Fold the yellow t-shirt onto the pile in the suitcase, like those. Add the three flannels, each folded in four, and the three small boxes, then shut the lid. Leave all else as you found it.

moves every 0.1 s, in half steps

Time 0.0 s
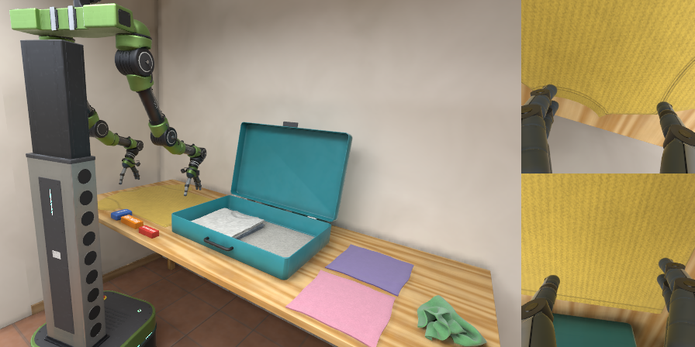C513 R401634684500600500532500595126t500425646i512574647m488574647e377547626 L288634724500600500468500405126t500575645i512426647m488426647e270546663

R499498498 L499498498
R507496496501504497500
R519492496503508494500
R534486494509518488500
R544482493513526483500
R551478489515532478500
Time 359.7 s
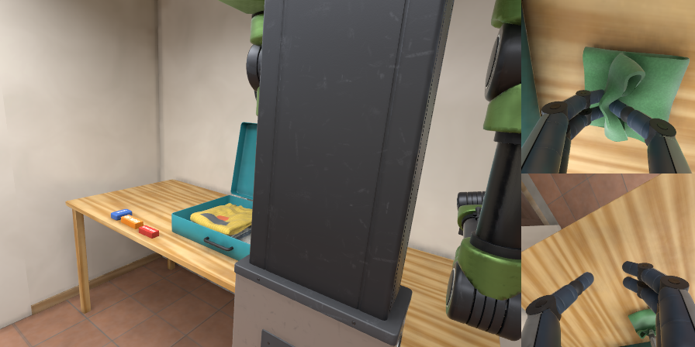C513 R658609446505600507419508442038t500472645i512527647m488527647e597573359 L575648503494600504583507445002t500509642i512489645m488491644e518572440

L497502502t500489496i500508497m500506498
Lt500494498i500505498m500503499
L496502500t500503501i500499501m500496501
Lt500510502i500493501m500490502
L496502500i500494501m500492502
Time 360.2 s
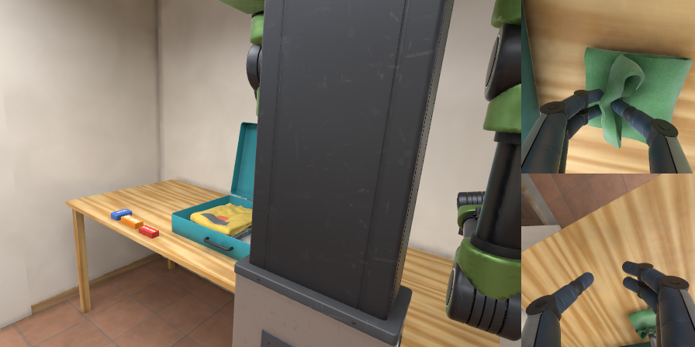C513 R658609446505600507419508442038t500472645i512527647m488527647e597573359 L575649503494600504583507445014t500516645i512484646m488484646e518572440

L496502500t500513502i500490501m500490501
L496502500t500506501i500495501m500495501
L496502500t500506500i500494500m500494500
L494502501
L494502501t500505500i500494500m500494500
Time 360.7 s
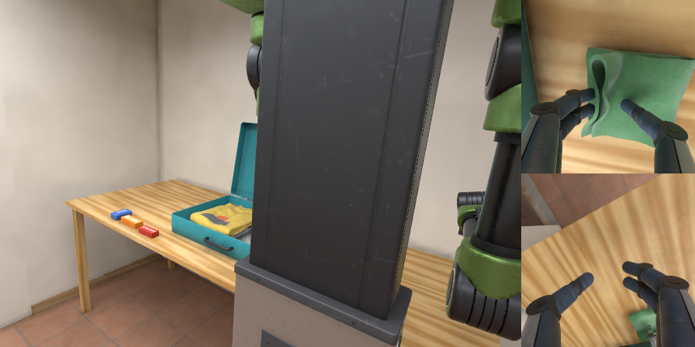C513 R658609446505600507419508442038t500472645i512527647m488527647e597573359 L574650503494600504584507445034t500526645i512475647m488475647e518572440

L495502503t500503500i500496500m500496500
L493502504t500505500i500495500m500495500
L491502505
L485502506
L478500510
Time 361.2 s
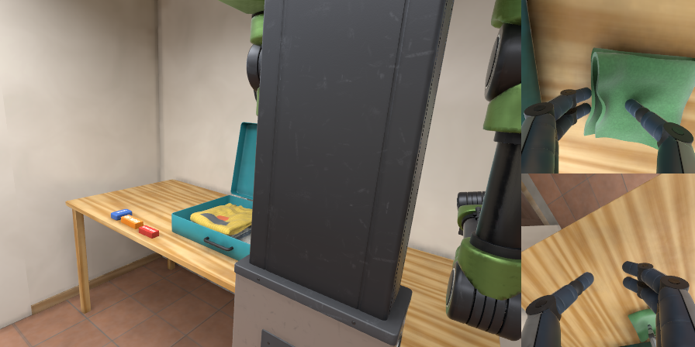C513 R658609446505600507419508442038t500472645i512527647m488527647e597573359 L572650505494600504583507445045t500532646i512470647m488470647e517572440

L472500516
L467498519
L465498520
L465498520
L467494519
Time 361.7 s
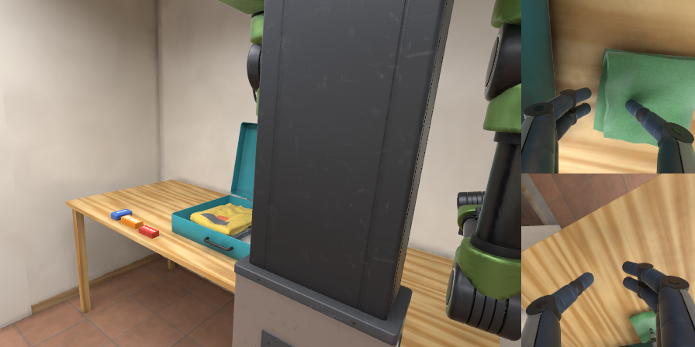C513 R658609446505600507419508442038t500472645i512527647m488527647e597573359 L566650509494600504583507445045t500532646i512470647m488470647e517572441

L471486517
L481476511
L493466504
L511458491
L527452479
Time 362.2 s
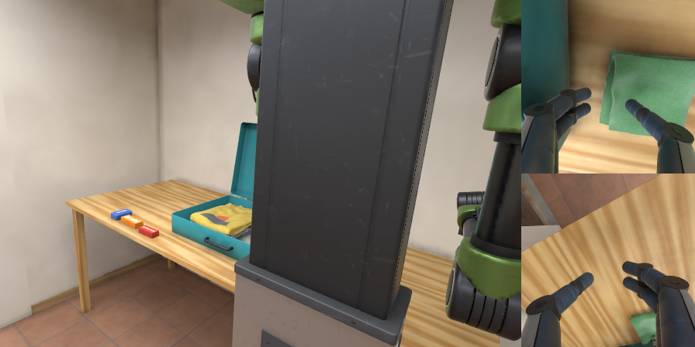C513 R658609446505600507419508442038t500472645i512527647m488527647e597573359 L564645510494600504584507445045t500532646i512470647m488470647e516572441

L544452468501502502500
L557454460502502503500
L567456456502502503500
L571460454502502503500
L567464456
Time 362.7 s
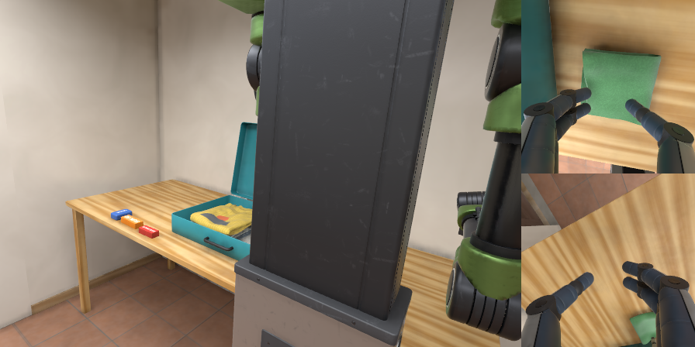C513 R658609446505600507419508442038t500472645i512527647m488527647e597573359 L576636502492600505583510444045t500532646i512470647m488470647e517572438

L558470461501502502500
L539478472
hold
hold
hold
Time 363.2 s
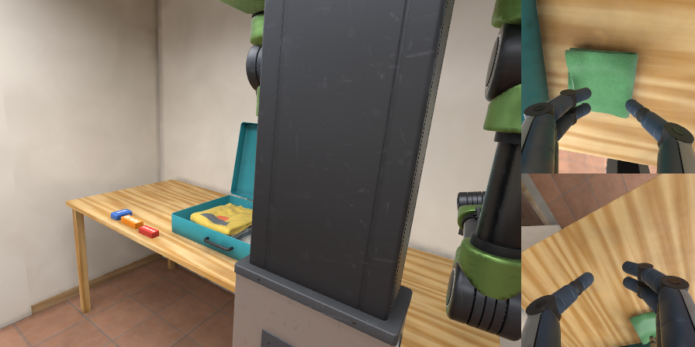C513 R658609446505600507419508442038t500472645i512527647m488527647e597573359 L582633498491599506582511444045t500532646i512470647m488470647e518572438

hold
L508522490500498500500t500501500i500499500m500499500
L518544483501498502500i500498500m500498500
L522560478
L521562476502498503500
L517560481
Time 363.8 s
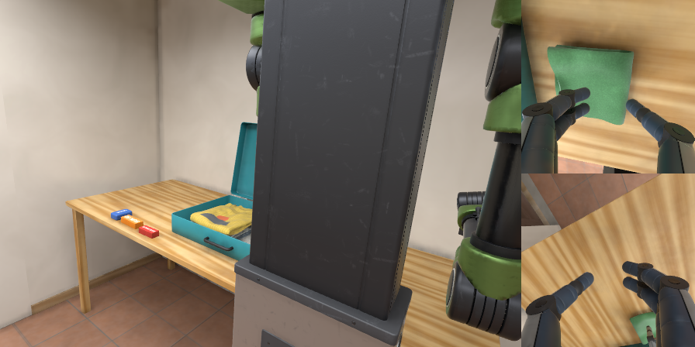C513 R658609446505600507419508442038t500472645i512527647m488527647e597573359 L585641496490599506583512445047t500533645i512468647m488468647e519572438

L512554484
L507548492
L503540494
L501534497
L501528497
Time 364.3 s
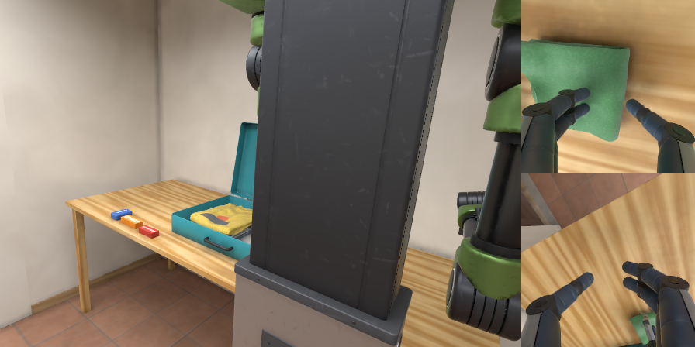C513 R658609446505600507419508442038t500472645i512527647m488527647e597573359 L587650494489599506583513445048t500533645i512468647m488468647e521572439

L499524498
L499522498
L499520498
L499518498
Lm500501500
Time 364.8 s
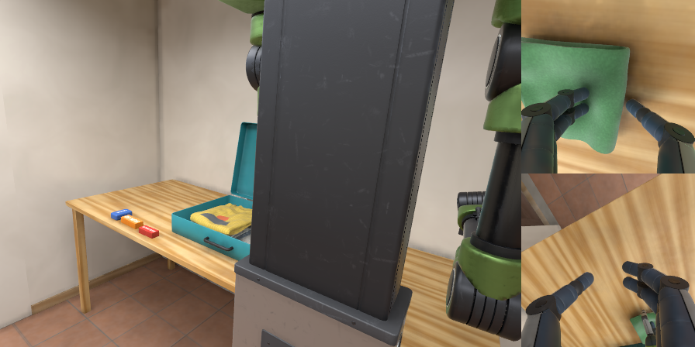C513 R658609446505600507419508442038t500472645i512527647m488527647e597573359 L587654494489599507583513445049t500533645i512467646m488467647e522571440

L497512499i500501500
L497510499499500498500
L497510499i500502500m500502500
Li500502501
Lt500501500
Lt500498500i500504501m500504501
L496510500t500495499i500503500m500503500
L492510502t500488497i500509499m500509499
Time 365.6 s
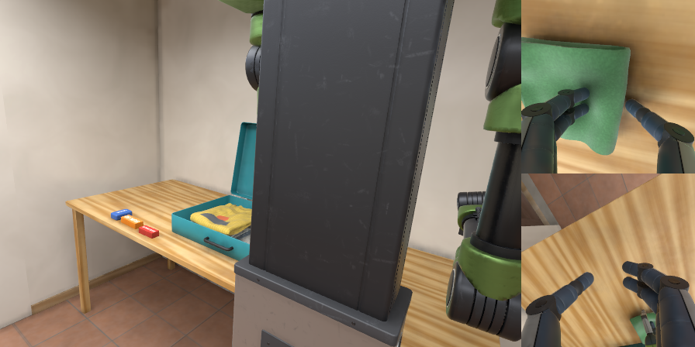C513 R658609446505600507419508442038t500472645i512527647m488527647e597573360 L587654494489599508583514446046t500531645i512468646m488467646e522571440

L489510504t500479493i500517496m500517496
L487510505t500471488i500525493m500525493
L488510503t500477490i500523493m500524493
L488508503t500487496i500517496m500517496
L488508503t500495501i500511499m500511499
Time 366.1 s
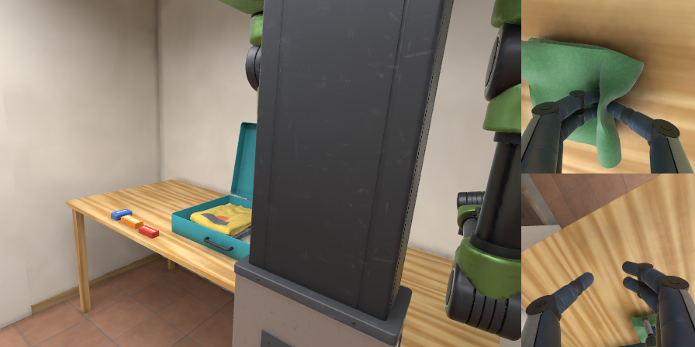C513 R658609446505600507419508442038t500472645i512527647m488527647e597573360 L585655495489599507583513446006t500507637i512484642m488484642e521571440

L488508503t500497502i500508500m500508500
L486510504
L484510505
L484512505
L484512505t500493498i500508498m500508498
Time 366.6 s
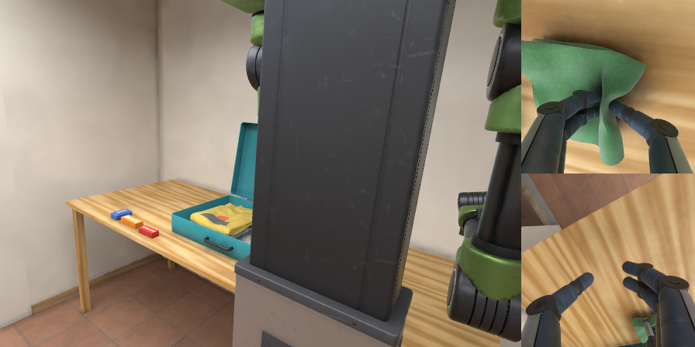C513 R658609445505600507419508442038t500472645i512527647m488527647e597573360 L584654496490599507583512446007t500509641i512486644m488486644e521572440

L485512502t500487495i500513496m500513496
L485512502t500483492i500516494m500516494
L487512501t500480490i500518493m500518493
L487512501i500519492m500519492
L488510500t500480489
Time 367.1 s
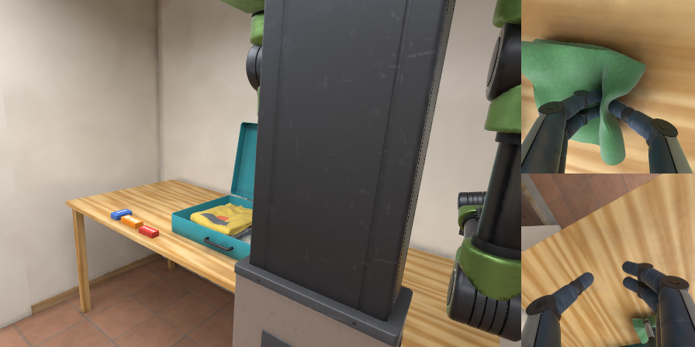C513 R658609445505600507419508442038t500472645i512527647m488527647e597573360 L583654497490599507583512445005t500509640i512487644m488487644e521572440

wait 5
L492510498
hold
hold
L490498499
L488486500
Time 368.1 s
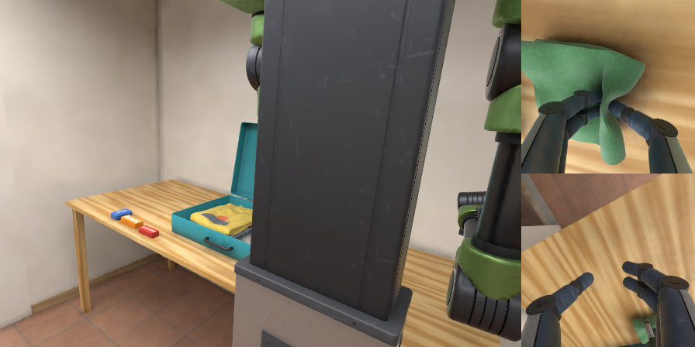C513 R658609446505600507419508442038t500472645i512527647m488527647e597573360 L583654497490599507583512445005t500509640i512487644m488487644e520572440

L489472502
L490456503
L491438505498496497500
L491426505497492495500
L491414508495488491500
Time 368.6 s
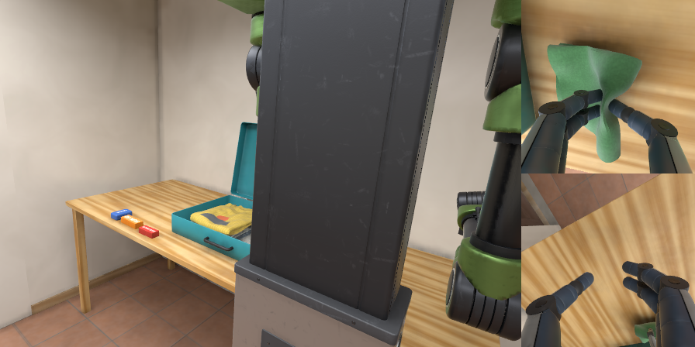C513 R658609446505600507419508442038t500472645i512527647m488527647e597573359 L581644498491599506584510447005t500509641i512487644m488487645e518572438

L489404509494484490500
L488398512493482488500t500479489
L484396512493480488500
L480396514496474489500
L475398517497470490500i500520491m500520491
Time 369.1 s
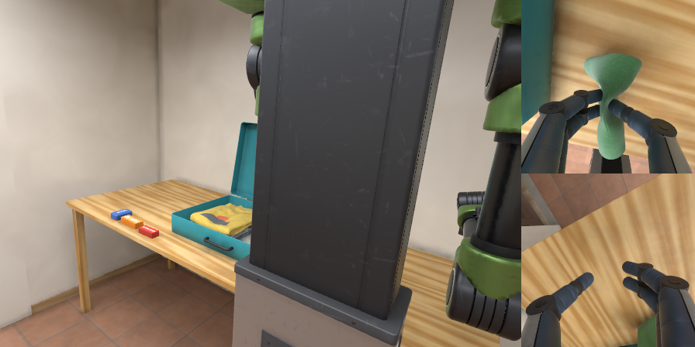C513 R658609446505600507419508442038t500472645i512527647m488527647e597573359 L579624501499600501591502459005t500509641i512486645m488487645e515573436

L472402519499462494500t500479488
L466406522500458496500
L463410524502454496500
L460414526502454496500
L456422528503452498500
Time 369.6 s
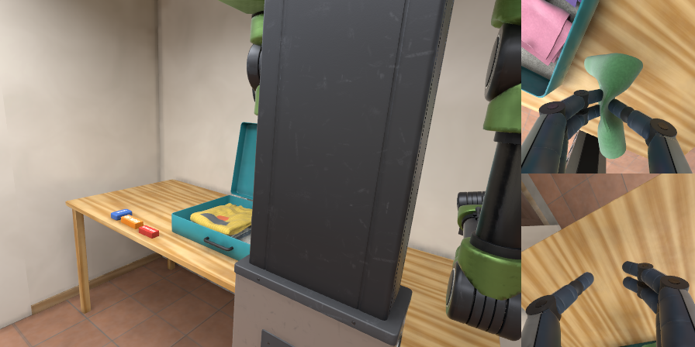C513 R658609446505600507419508442038t500472645i512527647m488527647e597573359 L572606506502600502599498486005t500508641i512487645m488487645e513573434

L451432531502452499500
L446448534500452500500
L438462536498452501500
L431474540498452501500
L426482541498452501500
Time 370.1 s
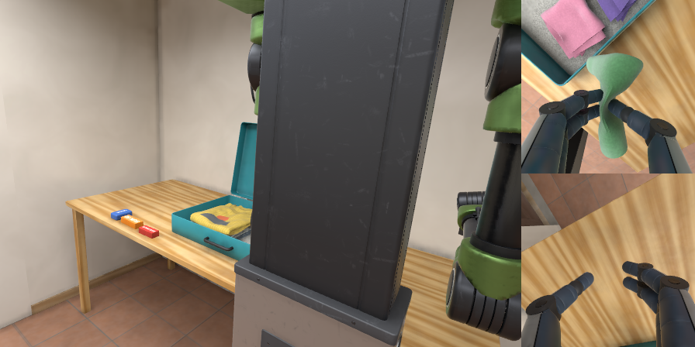C513 R658609446505600507419508442038t500472645i512527647m488527647e597573359 L561597513501600502598498519005t500508641i512487645m488487645e512573434

L423488543498452501500
L423490543498454501500
L423490543498454501500
L423490543498452501500
L424494540498452501500
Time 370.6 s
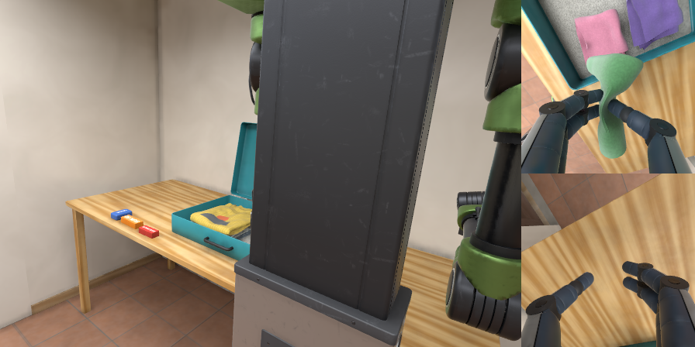C513 R658609446505600507419508442038t500472645i512527647m488527647e597573359 L546595522501600500587499549004t500508641i512486645m488486645e511573435

L422498536499452503500
L421508532499454503500
L422518525498456504500
L425530518498456504500
L428540512496458505500
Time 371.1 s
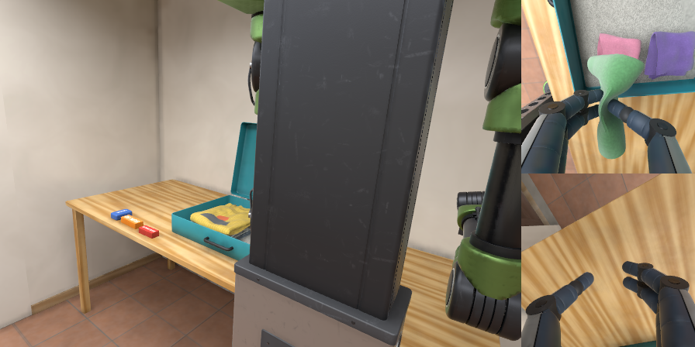C513 R658609446505600507419508442038t500472645i512527647m488527647e597573359 L531598528500600499568501573004t500508641i512486645m488486645e510573436

L436548505496464505500
L446552499496472505500
L460554495496482505500
L472554491
L482550489498496504500
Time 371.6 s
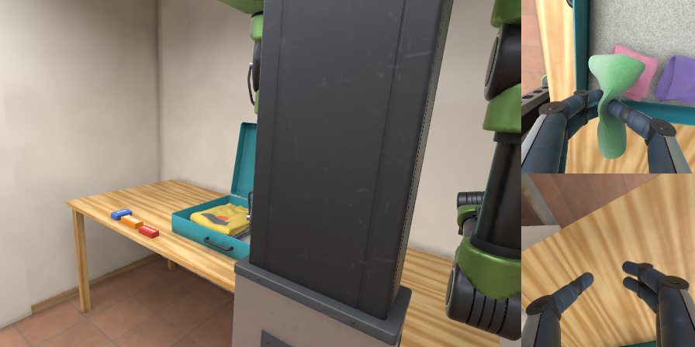C513 R658609446505600507419508442038t500472645i512527647m488527647e597573359 L522609528497600495556505582004t500507640i512486645m488486645e509573433

L488544488498498504500i500521491
L492530491
hold
hold
Lm500521490
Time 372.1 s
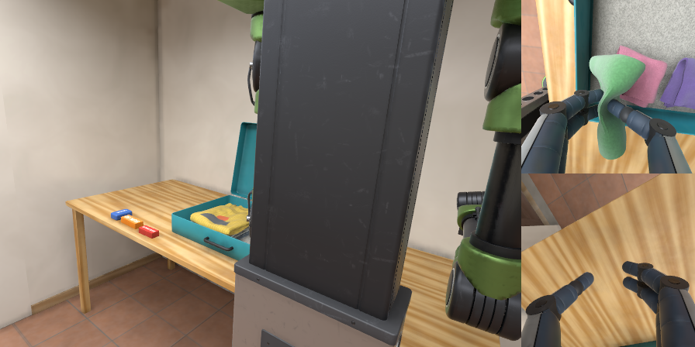C513 R658609446505600507419508442038t500472645i512527647m488527647e597573359 L521614527496600494556507583004t500507641i512487645m488486645e509573431

hold
hold
L502508499497500502500
L502520499493500504500i500521490
L503532501488500507500
L502540503484500509500
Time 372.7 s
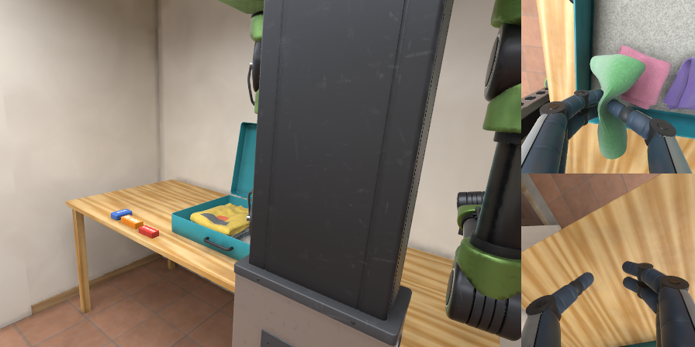C513 R658609446505600507419508442038t500472645i512527647m488527647e597573359 L521617527494599491556511582004t500507640i512487645m488486645e509573432

L504542507484500512500t500480489
L506542510484500512500
L511538515487500510500
L514534520488498507500t500480489
L517530525491498505500
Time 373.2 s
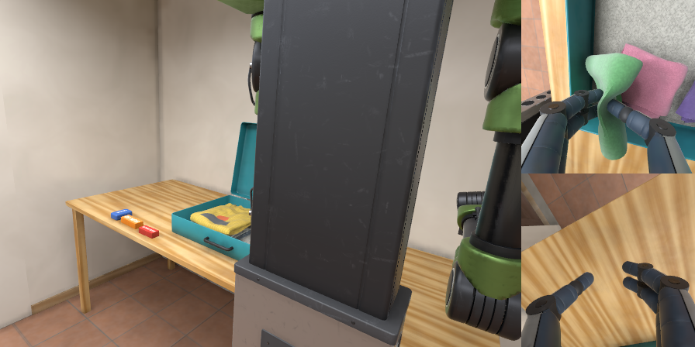C513 R658609446505600507419508442038t500472645i512527647m488527647e597573359 L522625529487597481555523580004t500507640i512486646m488486645e510572440

L518528527491500505500
L522530529
L523530531500500500500
L523532531
L524532533505500497500
